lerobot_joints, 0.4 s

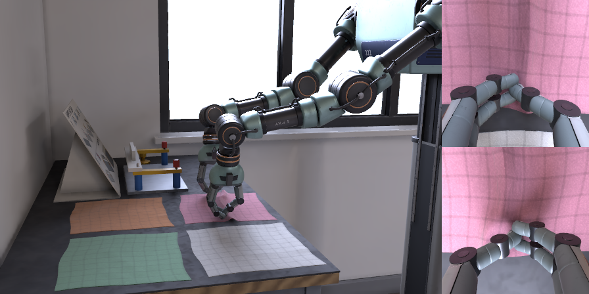R joints 40 -10 39 5 -78 7, 608 -90 15, 2 21 -98, 100 -4 1, 0, tips 0 -2 140, 12 4 142, -12 5 142. L joints 44 -8 33 6 -76 2, 617 101 16, 1 -21 -98, -100 4 -2, 0, tips 0 1 140, 12 -4 143, -12 -5 143. Torso joints 801. Base. Camera 874 1247 426, -21 -96 -19, -98 21 1
{"right_j1.pos": 40.4, "right_j2.pos": -9.6, "right_j3.pos": 39.3, "right_j4.pos": 4.9, "right_j5.pos": -77.7, "right_j6.pos": 7.1, "right_grip.pos": 0, "right_thumb_x.pos": 0.0, "right_thumb_y.pos": -1.7, "right_thumb_z.pos": 139.8, "right_index_x.pos": 11.5, "right_index_y.pos": 4.2, "right_index_z.pos": 142.4, "right_middle_x.pos": -11.5, "right_middle_y.pos": 4.7, "right_middle_z.pos": 142.0, "left_j1.pos": 44.0, "left_j2.pos": -8.4, "left_j3.pos": 33.4, "left_j4.pos": 6.2, "left_j5.pos": -75.9, "left_j6.pos": 2.2, "left_grip.pos": 0, "left_thumb_x.pos": 0.0, "left_thumb_y.pos": 1.2, "left_thumb_z.pos": 139.8, "left_index_x.pos": 11.5, "left_index_y.pos": -4.3, "left_index_z.pos": 143.0, "left_middle_x.pos": -11.5, "left_middle_y.pos": -5.4, "left_middle_z.pos": 143.1, "t1.pos": 801.1, "forward.pos": 0.0, "left.pos": 0.0, "turn_left.pos": 0.0}

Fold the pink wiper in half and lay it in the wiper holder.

{"right_j1.pos": 40.3, "right_j2.pos": -9.6, "right_j3.pos": 39.5, "right_j4.pos": 4.9, "right_j5.pos": -77.8, "right_j6.pos": 7.2, "right_grip.pos": 0, "right_thumb_x.pos": 0.0, "right_thumb_y.pos": -1.7, "right_thumb_z.pos": 140.2, "right_index_x.pos": 11.5, "right_index_y.pos": 3.0, "right_index_z.pos": 142.7, "right_middle_x.pos": -11.5, "right_middle_y.pos": 3.0, "right_middle_z.pos": 143.3, "left_j1.pos": 44.2, "left_j2.pos": -8.4, "left_j3.pos": 33.2, "left_j4.pos": 6.1, "left_j5.pos": -75.9, "left_j6.pos": 2.3, "left_grip.pos": 0, "left_thumb_x.pos": 0.0, "left_thumb_y.pos": 2.3, "left_thumb_z.pos": 140.7, "left_index_x.pos": 11.5, "left_index_y.pos": -3.6, "left_index_z.pos": 143.0, "left_middle_x.pos": -11.5, "left_middle_y.pos": -3.5, "left_middle_z.pos": 143.1, "t1.pos": 801.0, "forward.pos": -0.2, "left.pos": 0.0, "turn_left.pos": 0.0}
